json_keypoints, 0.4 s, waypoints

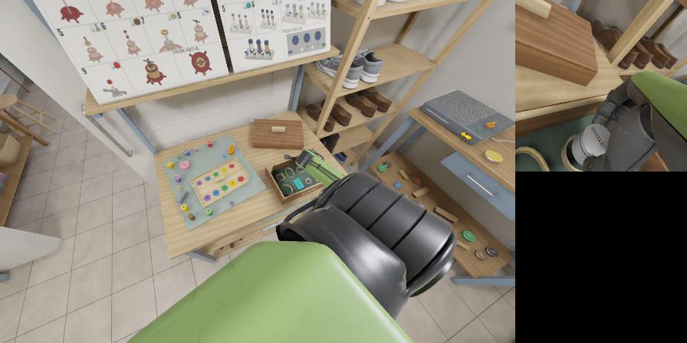R 379 -533 922, 3 -7 -100, 44 -90 7, 36, tips 14 19 125, 24 70 125, 6 69 124, -10 43 55. Base. Camera 106 -41 1663, 43 -31 -85, -59 -81 0
{"arm": {"points": [375.7, -524.7, 1041.4, 366.8, -507.9, 919.6, 391.3, -557.8, 923.7], "thumb": [14.4, 18.8, 124.6], "index": [23.8, 69.9, 125.0], "middle": [5.8, 69.2, 124.4], "ring": [-9.9, 43.2, 55.4]}, "base": [0.0, 0.0, 0.000]}

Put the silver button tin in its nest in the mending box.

{"arm": {"points": [374.6, -525.3, 1026.4, 368.1, -515.7, 905.3, 389.1, -550.4, 908.2], "thumb": [14.9, 28.9, 123.3], "index": [22.3, 64.3, 124.7], "middle": [5.7, 65.6, 123.2], "ring": [-9.9, 42.8, 55.8]}}
